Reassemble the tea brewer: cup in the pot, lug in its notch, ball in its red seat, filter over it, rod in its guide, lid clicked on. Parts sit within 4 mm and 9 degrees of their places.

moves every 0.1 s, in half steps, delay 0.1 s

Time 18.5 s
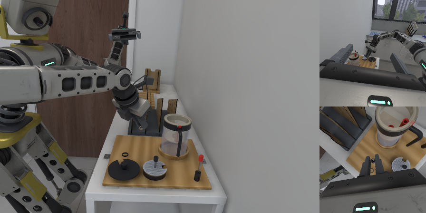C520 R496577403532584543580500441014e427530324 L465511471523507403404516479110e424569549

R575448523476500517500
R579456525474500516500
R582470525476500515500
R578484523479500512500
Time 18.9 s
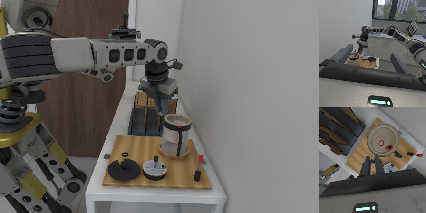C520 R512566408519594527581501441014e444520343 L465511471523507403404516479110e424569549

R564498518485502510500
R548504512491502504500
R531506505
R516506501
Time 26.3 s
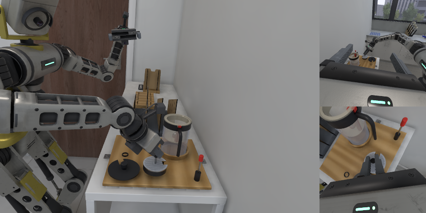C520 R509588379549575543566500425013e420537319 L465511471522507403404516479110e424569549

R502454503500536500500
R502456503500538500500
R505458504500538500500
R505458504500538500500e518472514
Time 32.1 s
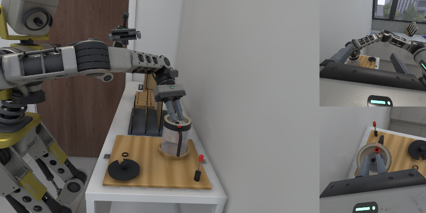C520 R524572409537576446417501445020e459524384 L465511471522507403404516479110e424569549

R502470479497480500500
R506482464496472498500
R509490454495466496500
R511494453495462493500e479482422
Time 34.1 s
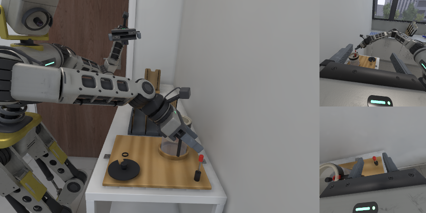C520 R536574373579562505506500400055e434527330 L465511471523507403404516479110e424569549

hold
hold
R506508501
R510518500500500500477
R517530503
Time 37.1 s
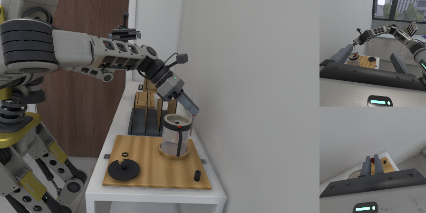C520 R533554389576562479473500404011e443515345 L465511471522507403404516479110e424569549

R468464555500528500500
R473482544500518500500
R484496529
R492504516500502500500
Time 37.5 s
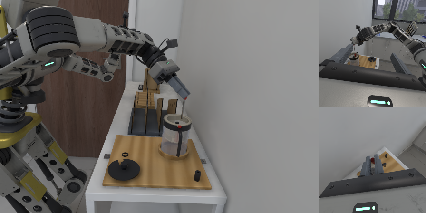C520 R527547400571561466456500410011e447509358 L465511471522507403404516479110e424569549

R497508507
R500508503
R500506500
R500506500
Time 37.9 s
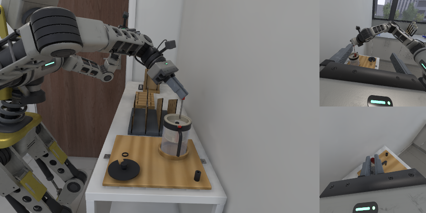C520 R526549401571562466456500410011e448509360 L465511471522507403404516479110e424569549

hold
hold
hold
R500508500
R500518500
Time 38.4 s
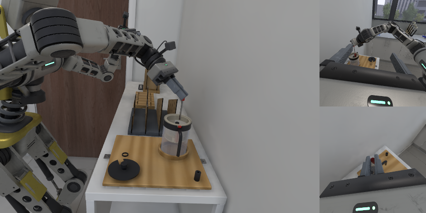C520 R526549401571562466456500410011e448509360 L465511471523507403404516479110e424569549

R500528500500502500500
R500532500
R500538500
R500544500
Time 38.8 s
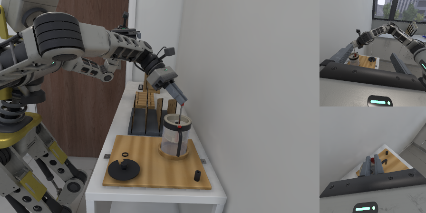C520 R526555401571562465455500411011e449511360 L465511471523507403404516479110e424569549

R499550498
R500550500e507514503
R500544500
R498530501
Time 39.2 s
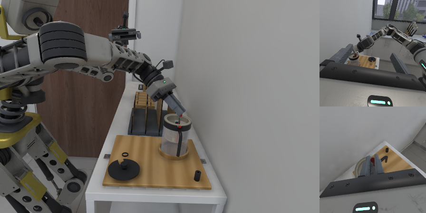C520 R526565401571562465455500411011e451515360 L465511471523507403404516479110e424569549

R500520500
R500512500
hold
R500500500
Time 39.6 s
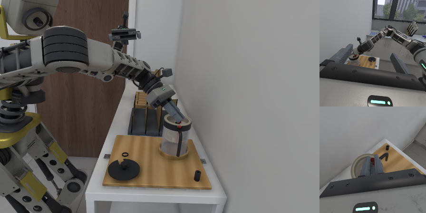C520 R526570401571562465455500411011e452517360 L465511471523507403404516479110e424569549

hold
hold
R500500500500500500513
hold
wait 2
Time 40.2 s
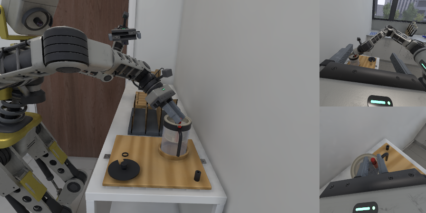C520 R526570401571561465455500410024e452517360 L465511471523507403404516479110e424569549

R497494502
R491484504
R479478505
R464478501500504503500
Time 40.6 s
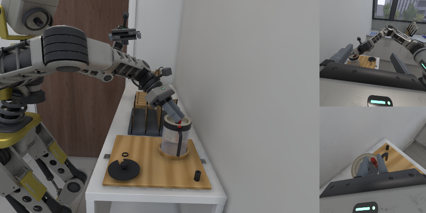C520 R525568402571562465456500410024e452516360 L465511471522507403404516479110e424569549

R449486497500514503536
R437492491502524503500
R431500486503530505500
R427506481503536505500e499490508
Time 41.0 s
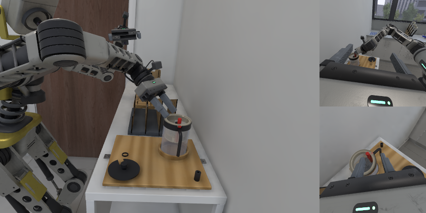C520 R515565401566563459447500415059e450514359 L465511471522507403404516479110e424569549

R425514477503538505500e500492510
R428518475503538505500e497486510
R432526470503538505500e496484508
R435532468503538505500e495484506
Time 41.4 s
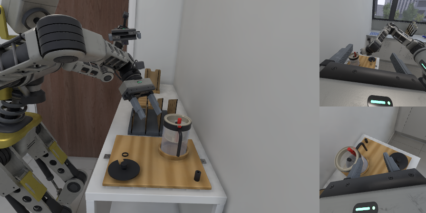C520 R499567397551566445427500432060e450511361 L465511471522507403404516479110e424569549

R440540464503536505500e497492502
R449548463505536504500e503508493
R460554462505538504500
R472558461505536504500
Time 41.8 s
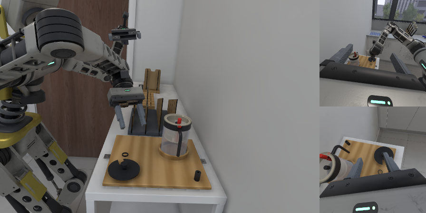C520 R486576389534569436411500454060e449510361 L465511471522507403404516479110e424569549

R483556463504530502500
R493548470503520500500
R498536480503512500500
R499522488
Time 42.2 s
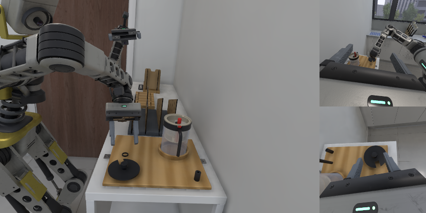C520 R482587382518571432403500474060e451517358 L465511471523507403404516479110e424569549

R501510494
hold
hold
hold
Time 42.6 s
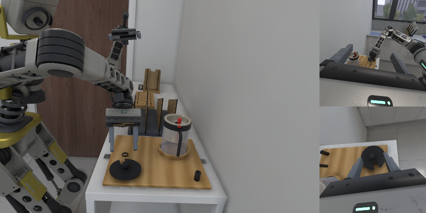C520 R482590380516572433403500477060e451519356 L465511471523507403404516479110e424569549

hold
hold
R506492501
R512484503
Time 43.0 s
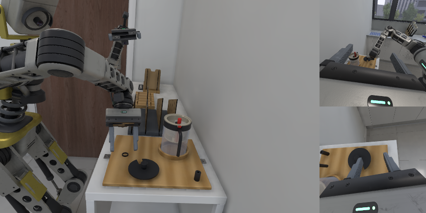C520 R482590380516572433403500476060e451519356 L465511471523507403404516479110e424569549

R522492507
R526504506
R520510503
R509510499
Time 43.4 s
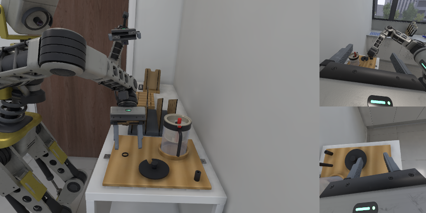C520 R486589381516572433403500476060e452519358 L465511471523507403404516479110e424569549

R503506498
hold
hold
hold
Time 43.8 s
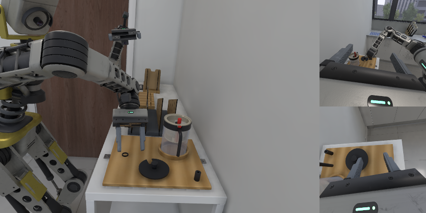C520 R487590381516572433403500476060e452520358 L465511471523507403404516479110e424569549

R502492499503502500500
R503484498506506501500
R506478498511512502500
R512478499517518503500
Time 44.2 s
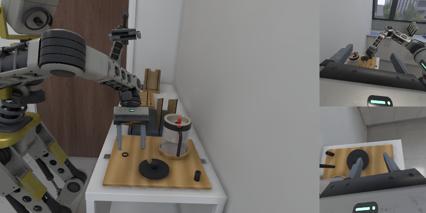C520 R488588381514574434402500479060e452519357 L465511471522507403404516479110e424569549

R516480498522524504500
R520484498524526503500
R524488495526528501500
R527490496526528501500
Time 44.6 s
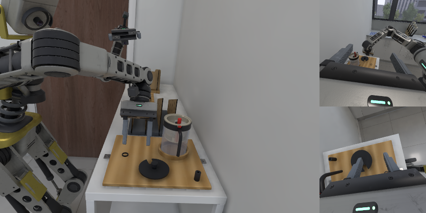C520 R492584380502584446400500497060e450519354 L465511471523507403404516479110e424569549

R528494497526526499500
R528498497525526497500
R528500497524528495500
R528502497525528494500
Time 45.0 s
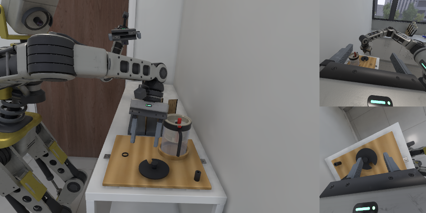C520 R498583379493593464402500517060e449521351 L465511471523507403404516479110e424569549

R528508497524526493500
R528512497524526493500
R524516500523526491500
R519520499520524490500
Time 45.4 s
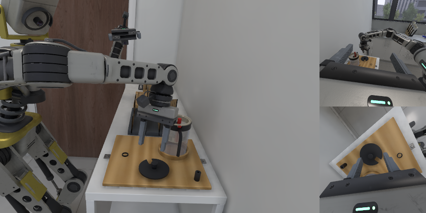C520 R503585379493598483407500537060e448524348 L465511471523507403404516479110e424569549

R513520501517520493500
R509520499513514493500
R504516499507508495500
R500512500503504498500
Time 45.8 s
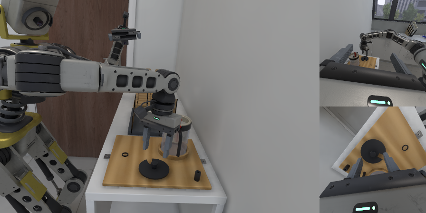C520 R506589379497600494413500549060e447527344 L465511471523507403404516479110e424569549

hold
R500502500
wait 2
R500510500
R500522500500500500480
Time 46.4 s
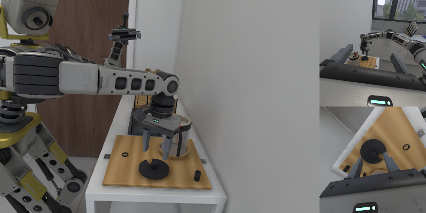C520 R506590379497600495413500550060e447528344 L465511471523507403404516479110e424569549

R500536500e500508500
R500544500e505512504
R500542500e504516502
R500536500e504514502
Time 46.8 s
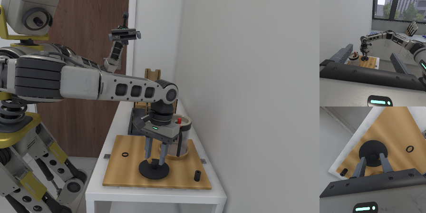C520 R506597379497600495413500550040e447530344 L465511471523507403404516479110e424569549

R500524500
R500514500
R500506500
hold
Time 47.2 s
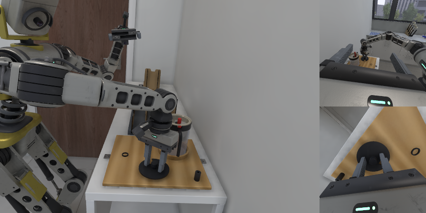C520 R506603379497600495413500550040e448532344 L465511471523507403404516479110e424569549

R500500500500500500471
hold
hold
hold
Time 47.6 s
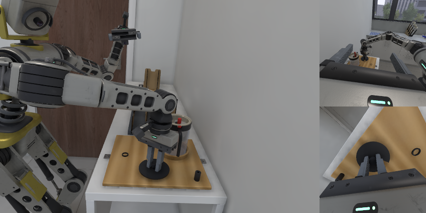C520 R506603379497600495413500550020e448532344 L465511471522507403404516479110e424569549

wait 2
R500486500
R500472500
R500452500
R500440500500498500500
